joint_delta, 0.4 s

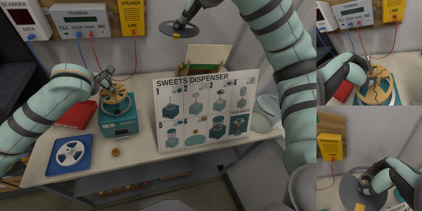R joints 76 63 -23 112 108 -137 153, 541 -242 419, 38 38 -84, 70 -71 0, 29, tips 13 16 105, 18 58 105, 3 59 105. L joints 62 27 -40 108 60 -105 129, 550 -9 219, 18 -54 -82, -95 -32 0, 13, tips 13 -25 104, 17 -50 105, 3 -52 105. Torso joints 245. Base. Head -19 42. Camera 137 -29 568, 61 -24 -75, -32 -95 4

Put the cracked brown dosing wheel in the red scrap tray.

R500500500500501500501485t501515497i499491498m500495498 L602503555487643382550487t502479492i499512495m500507497 B500500500 E501500
